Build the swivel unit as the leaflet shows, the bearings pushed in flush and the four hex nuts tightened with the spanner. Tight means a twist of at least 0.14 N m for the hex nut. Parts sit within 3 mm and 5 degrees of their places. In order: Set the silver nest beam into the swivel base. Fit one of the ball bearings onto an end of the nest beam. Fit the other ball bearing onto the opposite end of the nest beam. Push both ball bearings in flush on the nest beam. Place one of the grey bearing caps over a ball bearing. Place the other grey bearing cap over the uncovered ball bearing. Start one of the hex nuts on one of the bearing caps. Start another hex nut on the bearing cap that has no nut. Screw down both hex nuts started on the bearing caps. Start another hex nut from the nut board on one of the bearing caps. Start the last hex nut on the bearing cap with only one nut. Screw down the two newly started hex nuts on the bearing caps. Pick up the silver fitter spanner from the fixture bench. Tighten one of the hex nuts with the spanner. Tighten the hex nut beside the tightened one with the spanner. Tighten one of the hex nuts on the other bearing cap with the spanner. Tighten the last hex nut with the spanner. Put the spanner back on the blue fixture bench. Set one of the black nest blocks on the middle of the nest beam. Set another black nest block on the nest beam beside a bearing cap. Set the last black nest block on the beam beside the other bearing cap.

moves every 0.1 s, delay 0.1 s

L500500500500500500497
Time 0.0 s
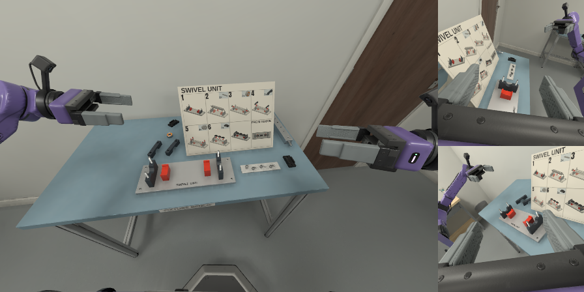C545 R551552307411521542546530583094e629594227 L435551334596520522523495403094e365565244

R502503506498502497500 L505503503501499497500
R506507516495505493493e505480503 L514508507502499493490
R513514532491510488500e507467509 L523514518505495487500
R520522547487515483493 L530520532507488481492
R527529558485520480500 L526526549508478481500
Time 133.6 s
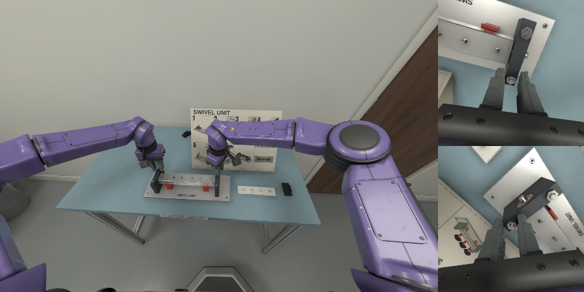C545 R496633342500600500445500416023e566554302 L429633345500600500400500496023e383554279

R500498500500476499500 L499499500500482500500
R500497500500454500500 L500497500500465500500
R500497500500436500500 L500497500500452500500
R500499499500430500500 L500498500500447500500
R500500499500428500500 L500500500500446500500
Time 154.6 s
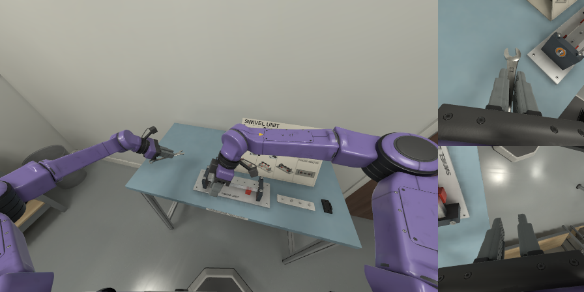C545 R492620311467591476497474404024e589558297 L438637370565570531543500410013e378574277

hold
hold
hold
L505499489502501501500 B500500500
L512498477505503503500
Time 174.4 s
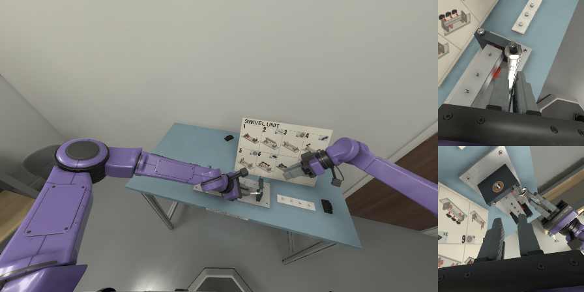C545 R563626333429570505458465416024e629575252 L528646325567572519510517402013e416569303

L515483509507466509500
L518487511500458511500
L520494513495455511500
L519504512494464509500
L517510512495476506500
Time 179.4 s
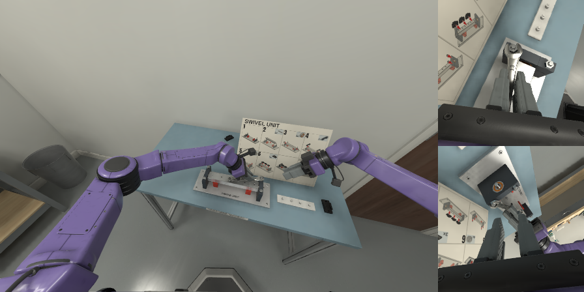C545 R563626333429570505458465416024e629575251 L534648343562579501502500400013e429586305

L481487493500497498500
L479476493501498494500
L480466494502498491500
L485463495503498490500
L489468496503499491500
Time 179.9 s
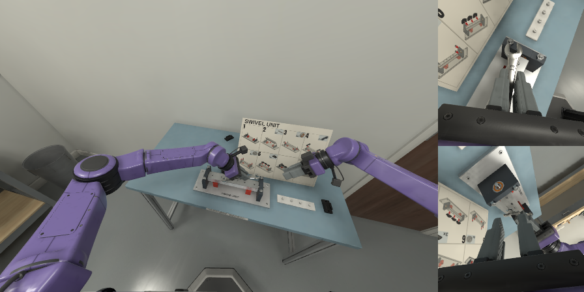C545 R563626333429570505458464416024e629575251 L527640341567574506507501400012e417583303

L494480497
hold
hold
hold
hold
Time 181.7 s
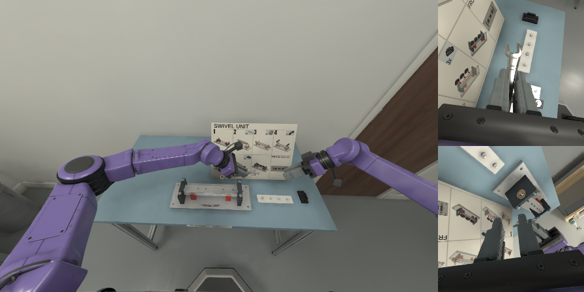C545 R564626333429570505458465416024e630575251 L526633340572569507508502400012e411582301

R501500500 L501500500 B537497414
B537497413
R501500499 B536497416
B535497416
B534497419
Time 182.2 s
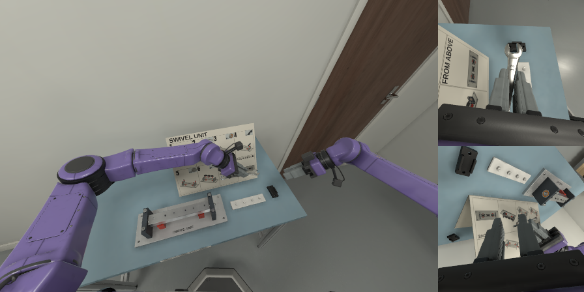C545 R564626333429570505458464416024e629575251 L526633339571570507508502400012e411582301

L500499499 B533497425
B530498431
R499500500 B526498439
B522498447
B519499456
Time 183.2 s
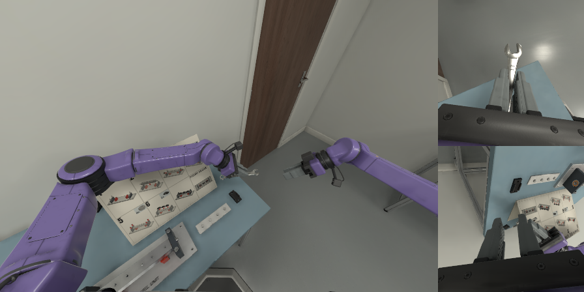C545 R564626333429570505458464416024e629575251 L525633340571570507508502400012e410582301

hold
hold
hold
R492503500513491498504 L490494503500498501500 B500500500
R483507499526482495508 L478486506500495502500
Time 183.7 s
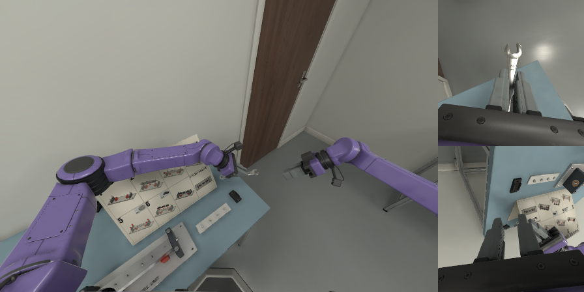C545 R564626333429570505458465416024e629575251 L525633340571570507508502400012e410582301

R474510497539473492500 L461473511499492503500
R470511497545468490505 L449463515499490504500
R469512497547466487500 L441453517499489504500
R469512498547465485505 L438448518499488504500
R470513498547465483500 L436445518499488504500
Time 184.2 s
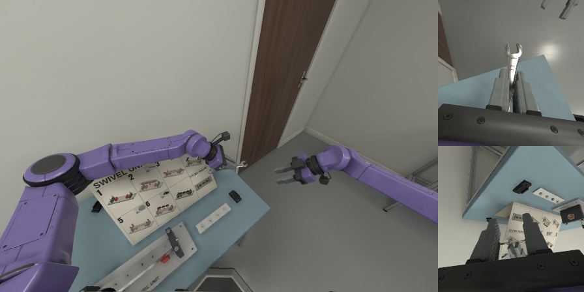C545 R554630333433572517491515401037e630576250 L510623344567572514519502402012e400574296

R470513498546464482504 L435444517498488504500
R469513497544464480500 L434444517499489504500
R468513497543464478505 L432446516499489504500
R469513497542464476500 L430449516499489503500
R469514498541463474500 L427453515499489502500
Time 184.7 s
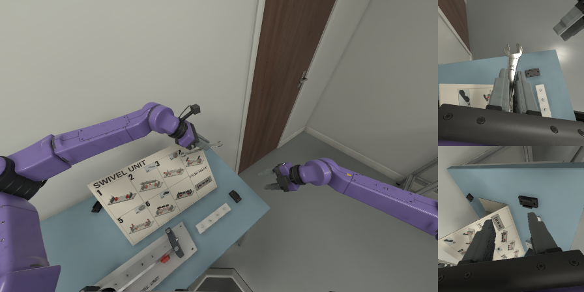C545 R542635332440573532547565440051e629576253 L483600351560576524535503406012e385564284

R469514498540463472500e491503524 L423462515499489502500e484493479
R468515498539463471500 L419473514499490502500e478499470
R468517498537464470500 L417492512499491502500
R469520498536464468503 L417510510499493501500
R469524499533465468500 L423532507498494501500
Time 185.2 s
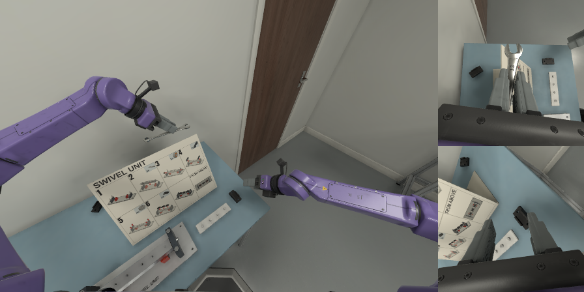C545 R528642331448573544585551514051e625577264 L451585357554578532548503413012e375562271

R470528500530467469500 L431548505
R477531503522476477500 L441562503498497501500
R485529504513485485500 L449569502
R493521503 L455574500
R498511501502498498500 L461576498499500500500
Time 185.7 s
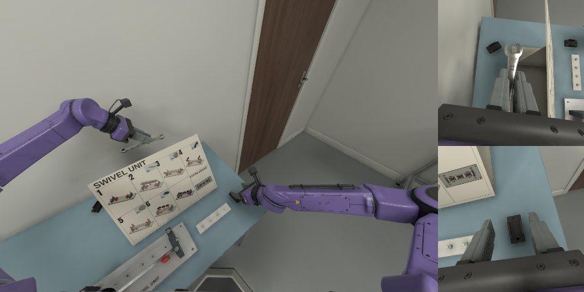C545 R518653331456573553579503561054e615579279 L423605359551579534553501415012e369569261

L465577498499500500500
L469579498499500500500
L472581498499500500500
L475581498
L479576497499501500500
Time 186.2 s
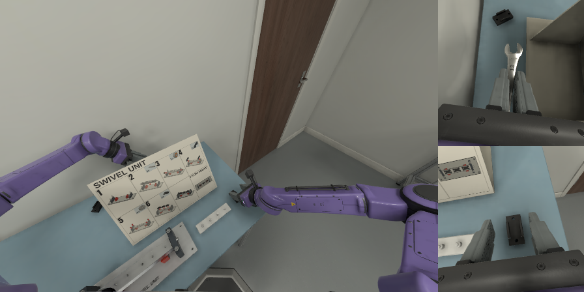C545 R517656331457573553578500563054e613581281 L408637359552579532553500415012e368576260

L484568497
L490553498
L494539499
L498527500
L499521500
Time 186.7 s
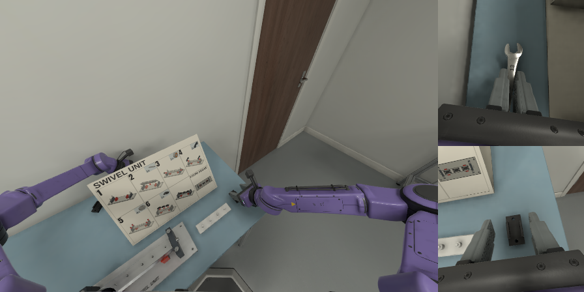C545 R517656331457573553578500563054e614581280 L402664358552579531552499415012e371583265

L501513500
L500507500
hold
hold
R498509502
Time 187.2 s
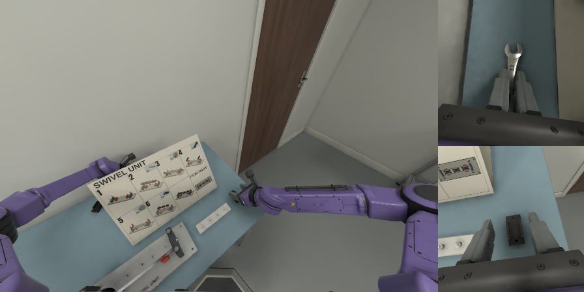C545 R517656331457573553578500563054e613581281 L401670358552580531552499415012e372586267

R496518505
R495527507
R496529506
R498528504
R499524502
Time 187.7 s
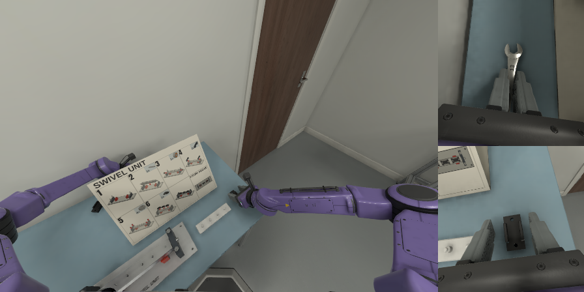C545 R515665333457573553578500563054e611585283 L401670358552580531552499415012e372586267

R500516501
hold
hold
hold
R500500500500500500460
R500500500500500500460
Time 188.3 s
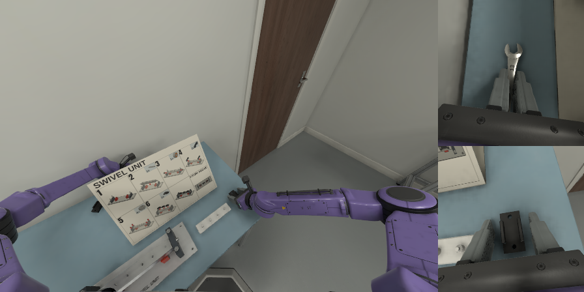C545 R515670334457573553578500563054e609589284 L401670358552580531552499415012e372586267

R500500500500500500460
R500500500500500500490
R500499500500500500490
R500499500500500500490
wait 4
R500491500 L500500500500500500517
R499481499 L500499500
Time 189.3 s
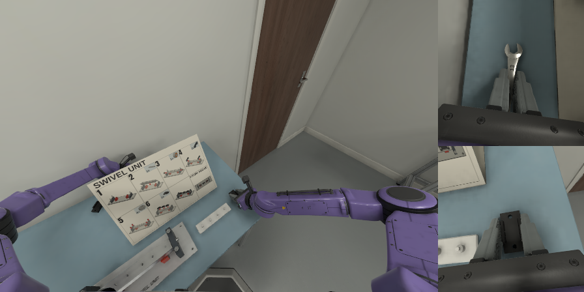C545 R515670334457573553578500563031e609588284 L401670358552580531552499415012e372586267

R495469496500498500500 L500492500
R489463491500494499500 L500483499
R475460480500486499500 L500473497500498498500
R462460469500478499500e494474509 L499468494500495495500
R451463460500472499500e486475515 L498469492500493492500
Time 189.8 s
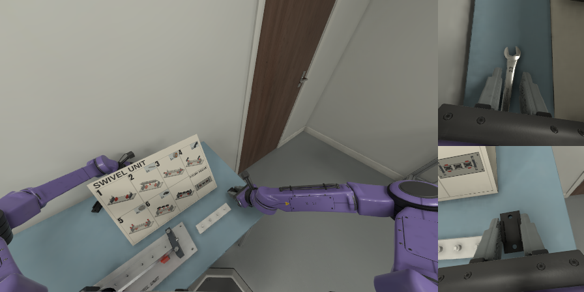C545 R512658331454573551574500567031e610581284 L401666357552579531553499415029e371584265

R445466455501469500500e477473520 L497475490499493491500e490496477
R443470453501467500500e470470523 L498484493499495493500
R443472452501467501500
R446475454500468501500 L500498500500499498500
R450477457500470502500
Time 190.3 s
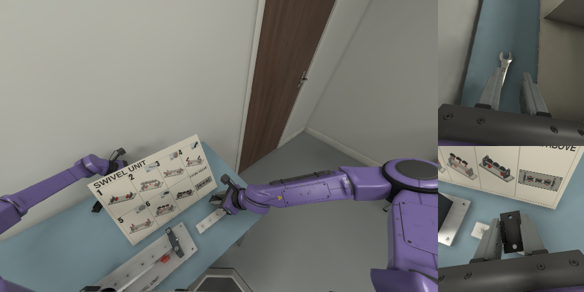C545 R490644313438573528539498592031e601570292 L400656355557574535559493420029e368582258

R460482465500475502500 L500500500
R469486472500481502500
R482491483500489502500
R491495492
hold
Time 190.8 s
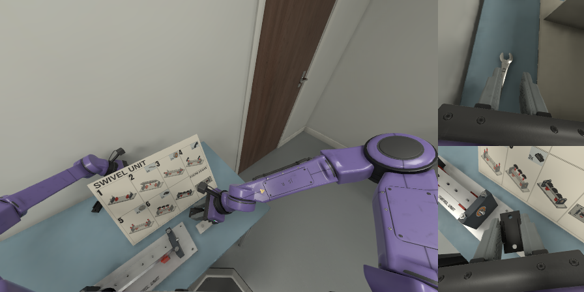C545 R474637299431572506507498600031e587558298 L401656354557574536559492420029e368582258

hold
hold
hold
hold
B500500501
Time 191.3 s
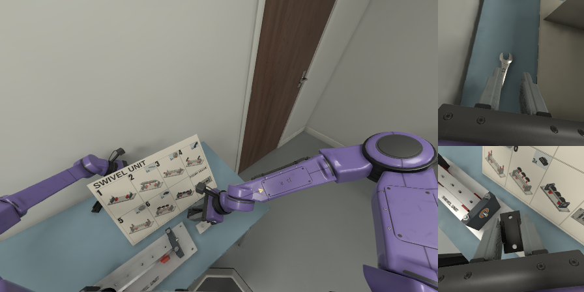C545 R474636298430571505506498600031e586558298 L400656354557574535559493420029e368582258

B500500507
B499500518
B498500532
L498500498 B498500545
R498500499 B497500557
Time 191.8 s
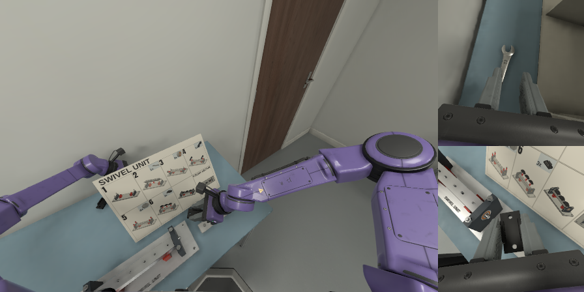C545 R473636298430571505506499600031e586558297 L400656354557574535559492420029e367582258

R498500499 B497500567
R499500499500499500500 L499500499 B496500574
B496500579
B495500582
B496500583
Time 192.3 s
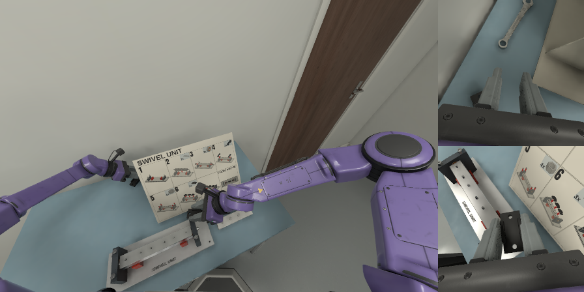C545 R473637298430571505505499600031e584558300 L400656354557574535559492420029e366582254

L500499499 B496500581
B496500576
B496500568
B497500559
B498500549
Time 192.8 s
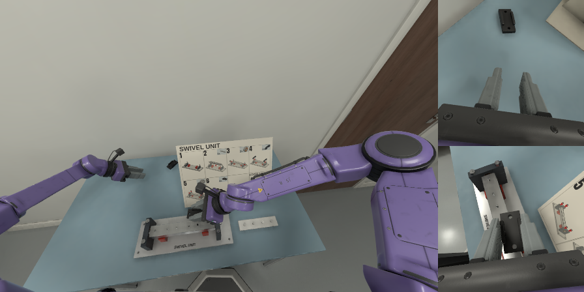C545 R473637298430571504505498600031e584558300 L400656354557574535559492420029e367582254

L502500501 B498500537
R501500501 B499500523
hold
R502500501500501500500 L502500501
hold
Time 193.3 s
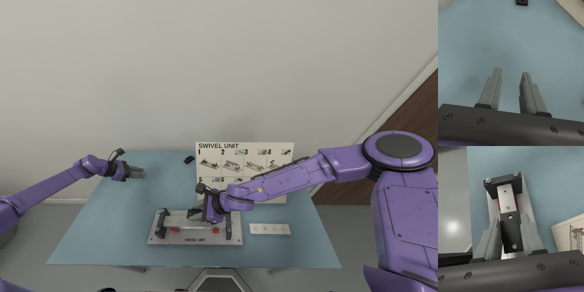C545 R474637298430571505505498600031e586558298 L400656354557574536559492420029e368582258

hold
L500499500
hold
hold
hold
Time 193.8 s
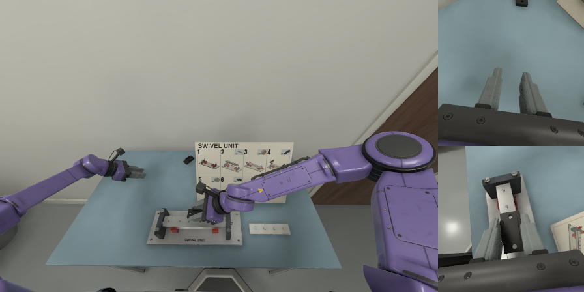C545 R474637299430571505506498600031e586558298 L400656354557574535559492420029e368582258

R495504497499497499500
R490509495498495498500
R489516494498495498500
R492519497499497498500
R497516498
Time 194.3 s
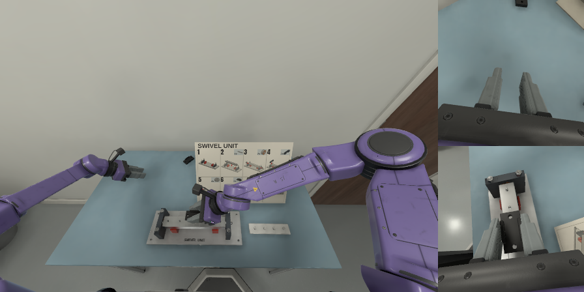C545 R471639297431572501502500600031e581557299 L400656354557574536559493420029e368582258

hold
hold
hold
hold
hold
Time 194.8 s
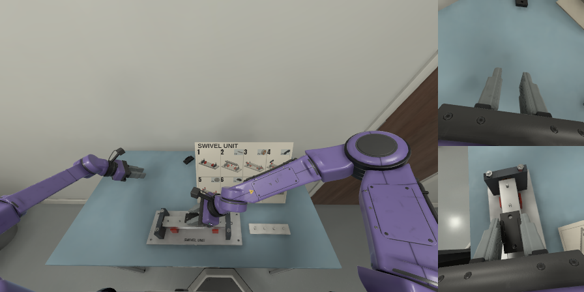C545 R470643297432573500501500600031e580560300 L400656354557574535559493420029e367582258

R500503500
R500506500
R500509500
R500510500
R500510500
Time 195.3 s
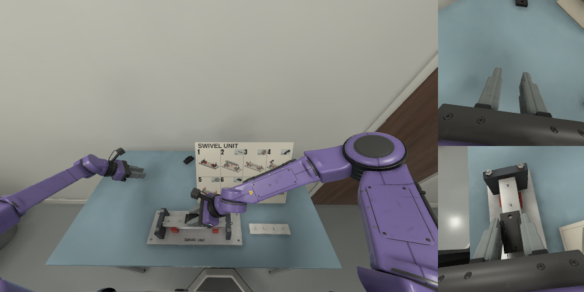C545 R470645297432573500500500600031e580561301 L400656354557574535559493420029e368582258

R500510500
R500509501
R500509500
R500509500
R500509500
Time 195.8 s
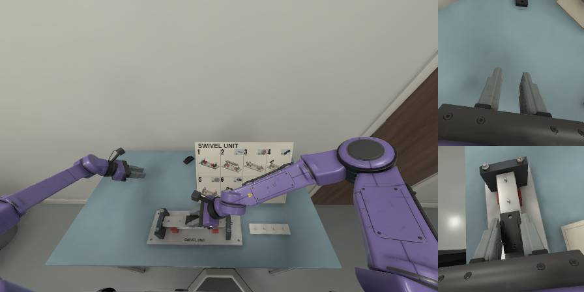C545 R470649297432573500500500600031e579565302 L400656354557574535559493420029e368582258

hold
R500503500
hold
hold
R500500500500500500514 L510498507501499500504
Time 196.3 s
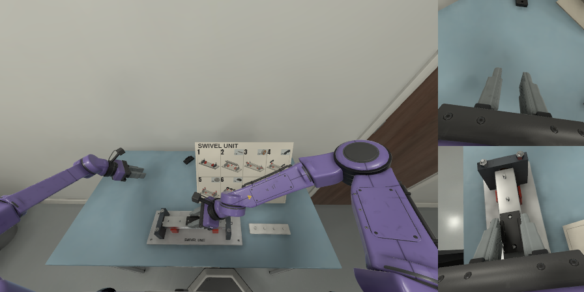C545 R470651297432573500500500600031e580568302 L400656354557574535559493420029e368582258

R500498500 L522495515502497500510
R500489500 L539491526503495500500
R502478500 L550488533503494500508
R511470502498500500500 L560485540504493500500
R522468504495501500500 L565485543505492499505
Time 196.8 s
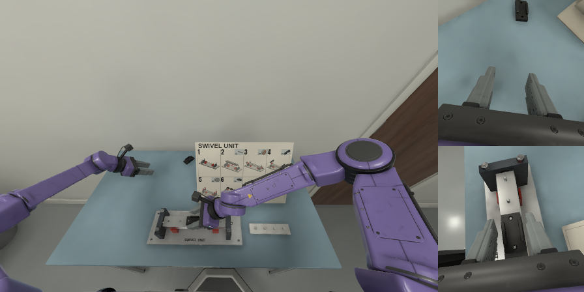C545 R470648297432573500501500600045e580565302 L410654361556573540563494422047e370582262

R531472507493502501500 L568486546505491499500
R537476509492504502503 L569489546505491499500
R542480510491504502500 L566496545505492500500
R549482511490504502500 L560504541505493500500
R560481513489504502500 L545516531503495500500
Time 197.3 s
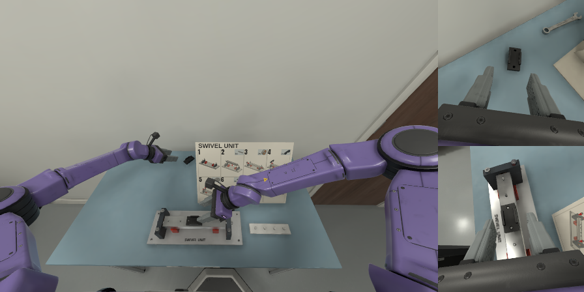C545 R482637300431572497504508600048e592553294 L438649380551570550571498430052e381581280

R569480516488505502500 L529522520
R574479518487505501500 L512519510501498500500
R576480518486506500500
R578481519487506500500
R579482521488506500503
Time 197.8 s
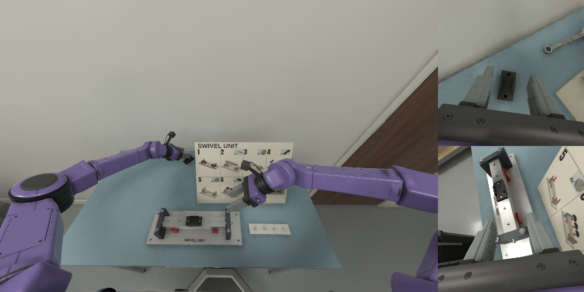C545 R509628307429569490511525596048e618565273 L450656389549568554574500433052e390585289

R580484522489506500500
R580485524489507499500
R579487525489508498500
R579488527490508497500
R578490529491509497500
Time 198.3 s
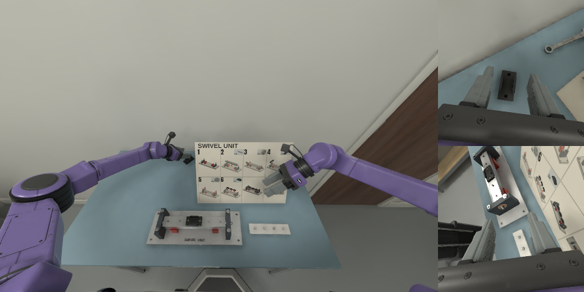C545 R542621317427568487521540589051e628569255 L450656389549568555574500433052e390585289

R579492531493509497500
R578495534494510496500
R577497538496511495503
R574501543497513494500
R571505548500515494500
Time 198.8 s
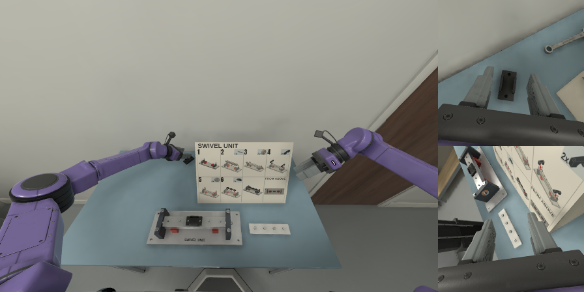C545 R574618330429569490534547581054e628569254 L450656389549568555574500433052e390585289

R564512555503517493500
R554519563507519492500
R535529570512521491500
R515537574516521490500
R491542572519520490500
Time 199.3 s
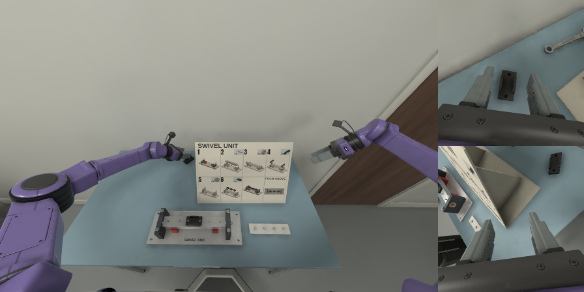C545 R598623353435575510556539573054e623567266 L450656389549568555574500433052e390585289

R474544566521519491500
R459544558521517493500
R451544551520515494500
R448542544518512495500
R449541537516510496500
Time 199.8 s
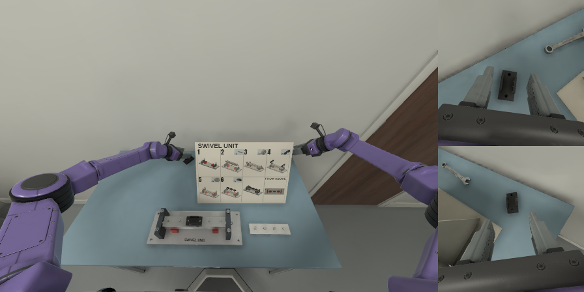C545 R588640380450574545577513563054e618573276 L450656389549568555574500433052e390585289

R460538527512507497500
R473534517
R487523508504502499500
hold
hold
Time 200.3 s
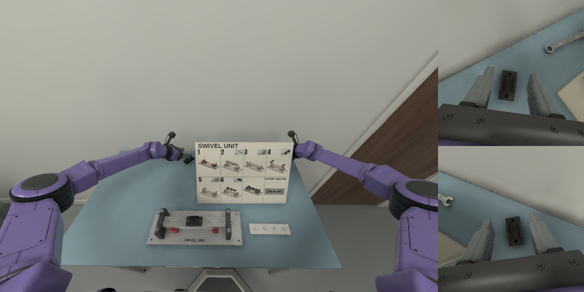C545 R573655391458568560582501557054e611581283 L450656389549568555574500433052e391585289

hold
hold
R500501500
hold
hold
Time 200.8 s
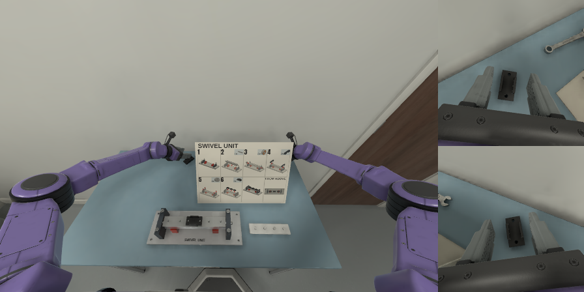C545 R573656391458567561582500557054e610582284 L450656389549568555574500433052e390585289

hold
hold
R498508503 L502509502
R496517505500499500500 L504518504
R495527507 L506527506
R495531507 L506530507
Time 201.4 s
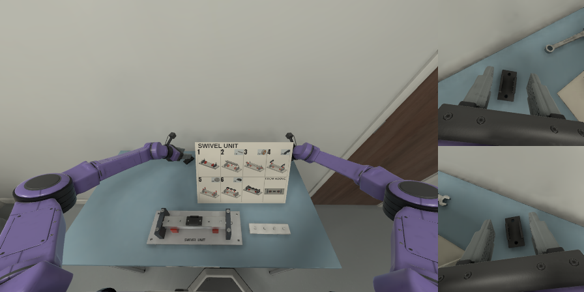C545 R572658392458567561582500557054e609584285 L450658390549568554574500433052e392586290

R497529505500499499500 L504529505
R498524502 L503524502
R499515500 L500516500
L500507499
hold
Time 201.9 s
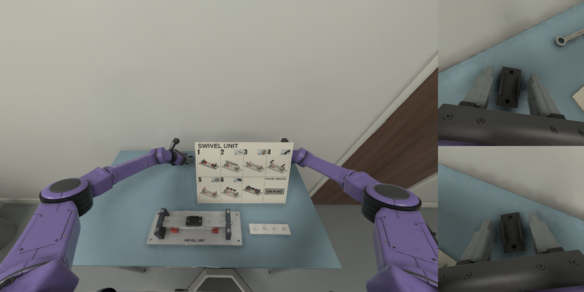C545 R571669394457568560581500558054e604592287 L452668391549568554574500433052e397594291

hold
hold
R500500500500500500460 L500500500500500499460
R500500500500500500460 L500500500500500499460
R500500500500500500460 L500500500500500500462
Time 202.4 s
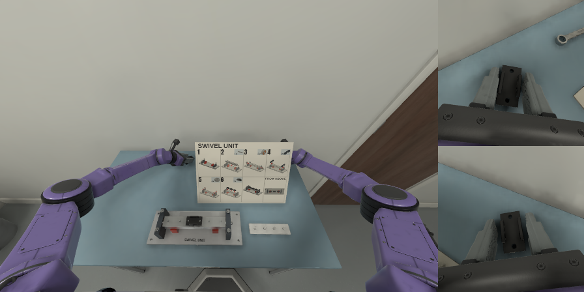C545 R571670394458568560581500558032e604593287 L452670391549568555574500433031e397595291

R500500500500500500490
R500500500500500500490
R500500500500500500490
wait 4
R500489500 L500490500
R502479498 L500480498
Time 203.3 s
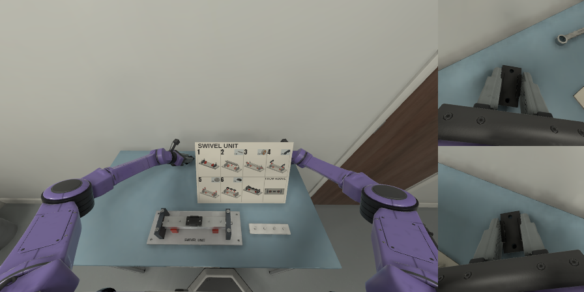C545 R571670394458568560581500558031e603593287 L452670391549568554574500433031e397595291

R511470490499498500500 L500468491500502500500
R523469478498496500500 L500464478500506500500
R536471463496493499500e534475469 L501463460500511501500
R545473451495490499500e537476461 L502465443501515501500
R548473442494487499500 L503470430500518501500
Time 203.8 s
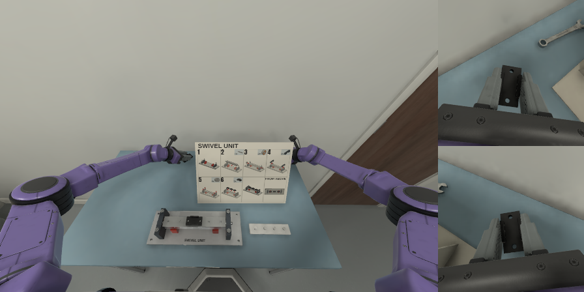C545 R577660388456569557580500561031e612585282 L452658385551568552571501430031e390587288

R546472436494485499500 L503474423500519501500
R539469432494484499500 L503477420500520501500
R531467429494482499500 L503479419500521501500
R517464426494480500500 L504480419499522500500
R503462425495479501500 L503482419499522500500
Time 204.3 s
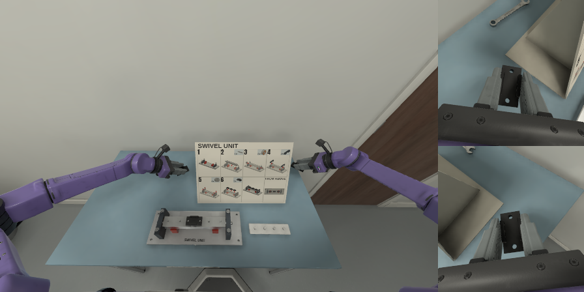C545 R596646360447574541564504577031e626577261 L453647352562569537548503412031e373579270

R485462427496479502500 L503483419499522500500
R470464431497479502500 L502485418499522500500
R454468438498480502500 L502487417498522499500
R443472444498481502500 L502490418498522498500
R434477452499483503500 L502498425498521498500
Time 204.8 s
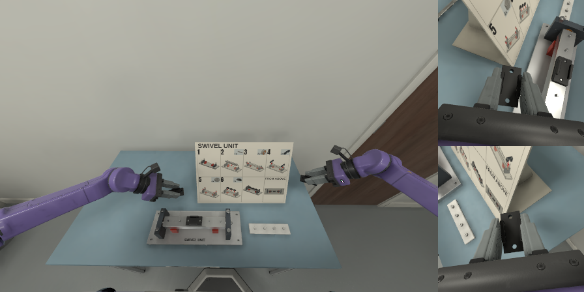C545 R587632331437575521540508591031e631577239 L454640318570569516520502402031e365578250

R428482457500485503500 L502507435498518498500
R424488463501487503500 L501517456498513499500
R422493467502488503500 L501523475
R421497471502489503500 L500519491
R420500474502490503500
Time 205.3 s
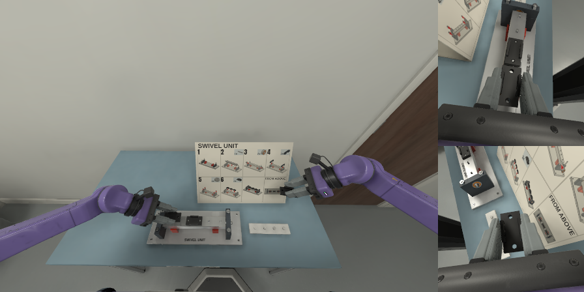C545 R557626315432572509521508597031e632578235 L455644297573568500500500400031e363578237

R419504475503491503500
R419508476503492503500
R420512478503493503500e487491558
R420515480503493503500e479493567
R420520482503494503500e471495573
